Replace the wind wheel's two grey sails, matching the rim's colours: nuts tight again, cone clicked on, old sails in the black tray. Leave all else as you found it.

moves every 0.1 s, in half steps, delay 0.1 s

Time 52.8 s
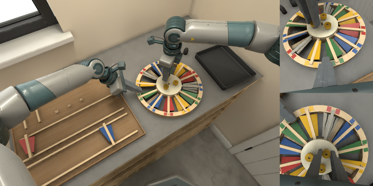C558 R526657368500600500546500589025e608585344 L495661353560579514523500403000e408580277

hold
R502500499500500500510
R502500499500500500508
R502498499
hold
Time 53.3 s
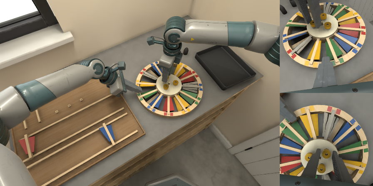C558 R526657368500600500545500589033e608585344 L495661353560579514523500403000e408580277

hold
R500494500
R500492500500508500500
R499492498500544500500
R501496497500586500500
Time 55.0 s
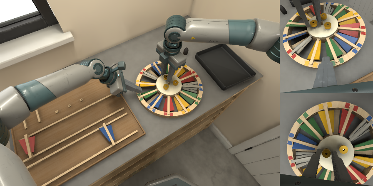C558 R526656368500600500548500412033e608583343 L495661353560579514523500403000e408580277

R502498499500630500500
R502498499500622500500
R502502499500584500500
R501506497500542500500
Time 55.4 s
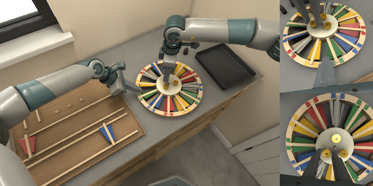C558 R526655368500600500472500404033e607582343 L495661353560579514523500403000e408580277

R501506497
R502504499500502500468
hold
hold
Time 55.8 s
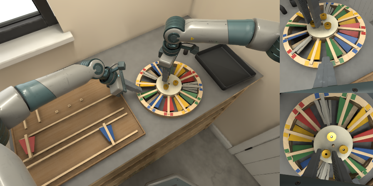C558 R526657368500600500455500411025e607583343 L495661353560579514523500403000e408580277

hold
R500500500500494500500
R500500500500456500500
R500500500500414500500
R500500500500384500500
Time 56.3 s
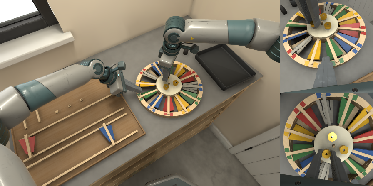C558 R526657368500600500468500405025e607583344 L495661353560579514523500403000e408580277

R500500500500376500500
R500500500500372500500
R502500499500372500500e500504500
R500500500500372500500
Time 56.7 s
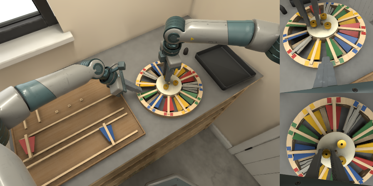C558 R526656368500600500532500405025e607584344 L495661353560579514523500403000e408580277

R500500500500372500500
R500500500500372500500
R500500500500370500500
R500500500500372500500
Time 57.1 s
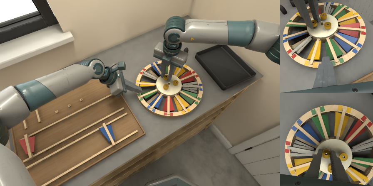C558 R526656368500600500590500456025e607584344 L495661353560579514523500403000e408580277

R501500497500372500500
R501500497500372500500
R501500497500370500500
R500500500500370500500e496498500
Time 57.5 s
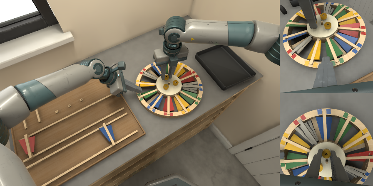C558 R526656368500600500595500532025e608585344 L495661353560579514523500403000e408580277

R500498500500378500500
R500494500500416500500
R499490498500458500500
hold
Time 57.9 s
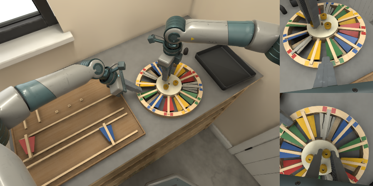C558 R526656368500600500550500586025e608584344 L495661353560579514523500403000e408580277

hold
hold
R502498499
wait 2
R502488499
R502478499500502500500
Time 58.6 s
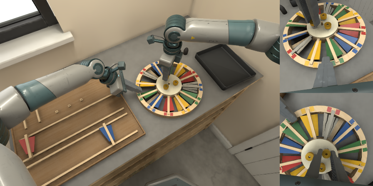C558 R526655368500600500546500589025e608584344 L495661353560579514523500403000e408580277

R509464505500516500500
R517460514500538500500
R532468530500572500500
R546484541500602500500
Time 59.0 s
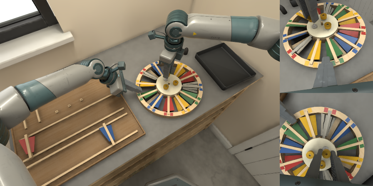C558 R528650370500600500558500582025e609581343 L495661353560579514523500403000e408580277

R556494548500620500500
R559498551500628500500
R559498551500630500500
R560498553500630500500e523496497
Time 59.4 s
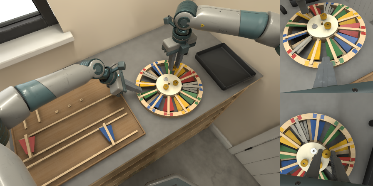C558 R536649377500600500594500533025e614580343 L495661353560579514523500403000e408580277

R557498552502630499500e522492495
R558498553502630499500
R557498552502630499500
R557500552500630500500
